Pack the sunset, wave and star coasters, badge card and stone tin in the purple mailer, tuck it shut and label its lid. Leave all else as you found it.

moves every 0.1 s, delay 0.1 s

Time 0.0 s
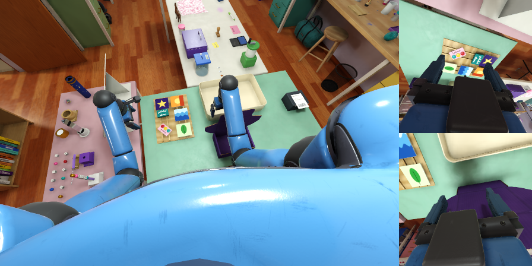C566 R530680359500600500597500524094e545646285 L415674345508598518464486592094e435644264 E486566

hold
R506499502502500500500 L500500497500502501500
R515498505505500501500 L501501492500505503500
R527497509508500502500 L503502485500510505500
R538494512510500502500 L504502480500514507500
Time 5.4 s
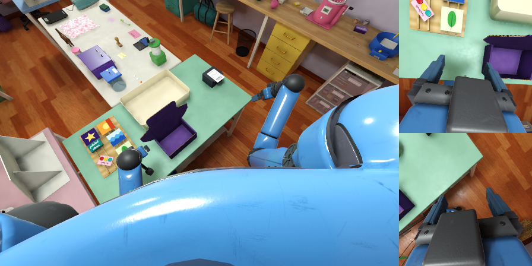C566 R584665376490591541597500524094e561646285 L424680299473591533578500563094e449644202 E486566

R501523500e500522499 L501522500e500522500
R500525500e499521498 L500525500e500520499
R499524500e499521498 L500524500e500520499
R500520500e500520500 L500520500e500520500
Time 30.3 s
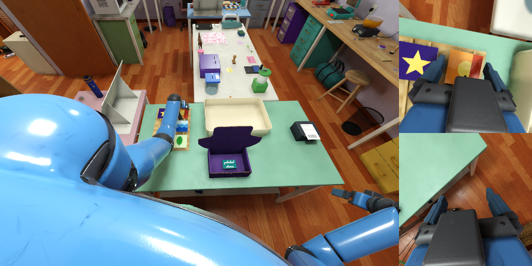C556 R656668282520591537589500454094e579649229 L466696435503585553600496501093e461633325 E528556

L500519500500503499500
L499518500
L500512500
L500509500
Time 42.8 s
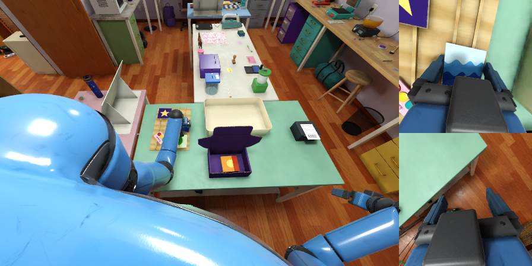C556 R656668282520591538589500454094e579649230 L470705404503591542600496501094e461647300 E528556

hold
L501501500500500500490
hold
hold
hold
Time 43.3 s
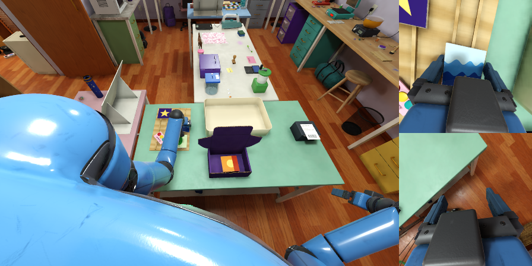C556 R656668282520591538589500454094e579649230 L470705404503591542600497501094e461647300 E528556

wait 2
L500500500
L500497500
L500492500
L500485500
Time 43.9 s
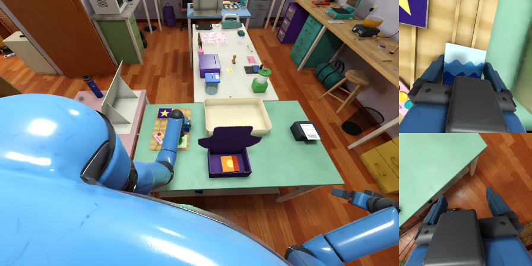C556 R656668282520591537589500454094e579649229 L470704404503591542600496501093e461647299 E528556

L500482500
L500488500
hold
hold
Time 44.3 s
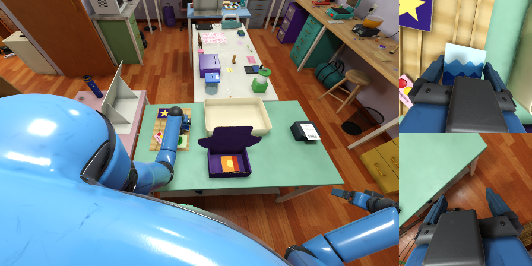C556 R656668282520591538589500454094e579649230 L471699404503591542600496501093e461647299 E528556

hold
L496488481499499503500
L493477462497498506500
L494476452497498505500
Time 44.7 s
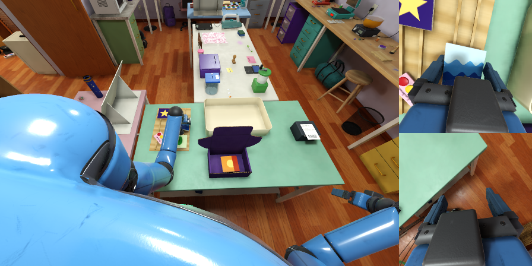C556 R656668282520591537589500454094e579649229 L469696398500591541600499501093e461649292 E528556

L497481449497499504500
L500485447497499503500
L503487448498499502500
L506488448498499502500
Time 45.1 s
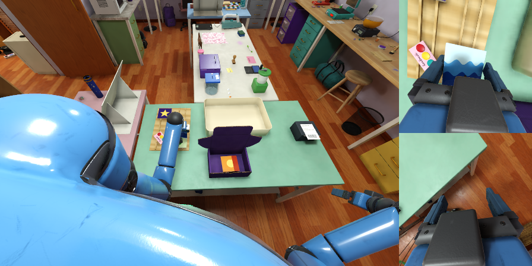C556 R656668282520591537589500454094e579649230 L469688376494592538600505503093e460652275 E528556

L511488449
L516488450499499500500
L521489451
L527490454498499499500
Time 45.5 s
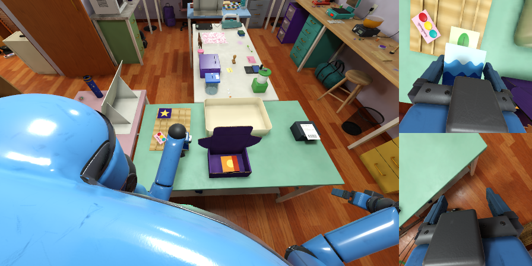C556 R656668282520591537589500454094e579649230 L475682354492593537600506505093e455652258 E528556

L532491459
L539493465499500497500
L544494470500500496500
L549496477500500495500
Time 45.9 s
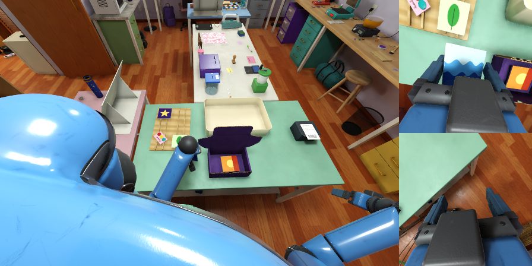C556 R656668282520591537589500454094e579649230 L490679337494593536600504505093e449651256 E528556

L552498484500500495500
L554502490500500494500
L556505496501500493500
L555509501502500492500
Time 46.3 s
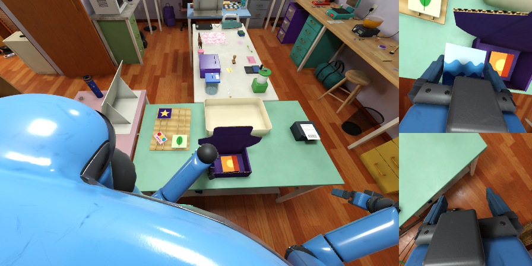C556 R656668282520591537589500454094e579649230 L512679331501593537600497506093e454653265 E528556

L554514505502500491500
L550521508503501489500
L543527510504501487500
L528528507504500488500
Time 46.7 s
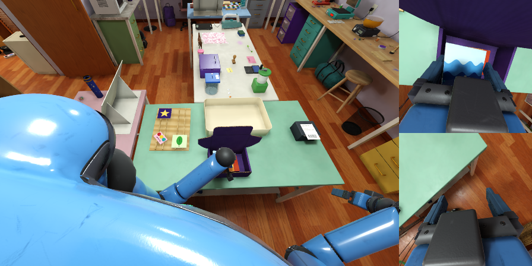C556 R656668282520591537589500454094e578649229 L534686334514590541598483505093e461653269 E528556

L515524504503500491500
L508521502
L506519501500500498500
L505515500
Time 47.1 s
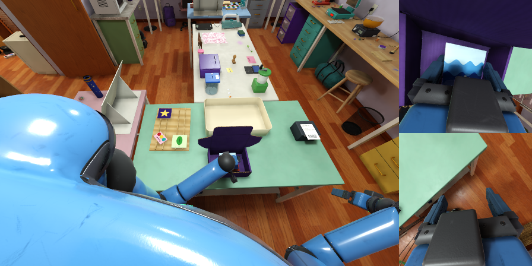C556 R656668282520591537589500454094e579649230 L541697336523587544596473504093e460653269 E528556

L504511500
L502508500
L501505500500500500510
hold
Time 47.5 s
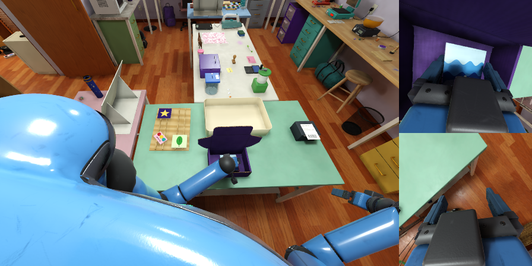C556 R656668282520591537589500454094e578649229 L542702336523587543596472505093e460653269 E528556

hold
L499497500
L498493500
L495487499
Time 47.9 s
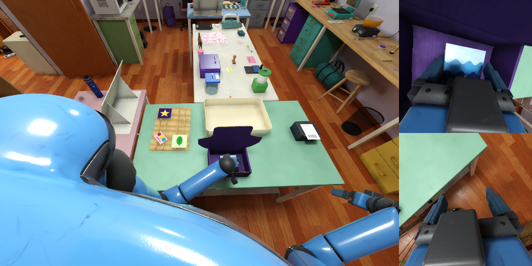C556 R656668282520591537589500454094e579649230 L542701336523587543596472504094e460653269 E528556

L493482499
L492477500
L492474500
L495483500
